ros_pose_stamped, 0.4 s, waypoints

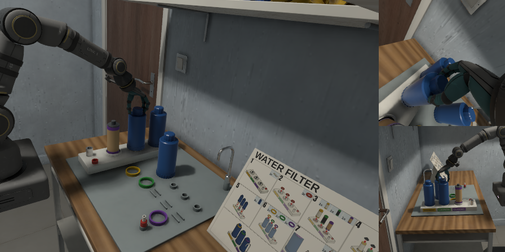R 555 94 225, -1 -1 -100, 100 5 -1, 53, tips 12 6 104, 20 71 106, 6 72 105. Base. Camera 66 -805 608, 61 69 -39, 78 -62 12
pose: {position: {x: 0.5554, y: 0.0936, z: 0.2253}, orientation: {x: 0.690, y: 0.724, z: -0.006, w: 0.001}}
gripper: {position: 0.0528}
thumb: {thumb_x: 0.0122, thumb_y: 0.0064, thumb_z: 0.1044}
index: {index_x: 0.0201, index_y: 0.0714, index_z: 0.1055}
middle: {middle_x: 0.0056, middle_y: 0.0721, middle_z: 0.1051}
base: {forward: 0.0000, left: 0.0000, turn_left: 0.000}

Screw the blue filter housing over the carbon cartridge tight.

pose: {position: {x: 0.5579, y: 0.0932, z: 0.2271}, orientation: {x: 0.327, y: 0.945, z: -0.003, w: 0.002}}
gripper: {position: 0.0526}
thumb: {thumb_x: 0.0128, thumb_y: 0.0061, thumb_z: 0.1044}
index: {index_x: 0.0201, index_y: 0.0712, index_z: 0.1055}
middle: {middle_x: 0.0056, middle_y: 0.0719, middle_z: 0.1051}
base: {forward: -0.0001, left: -0.0001, turn_left: 0.000}
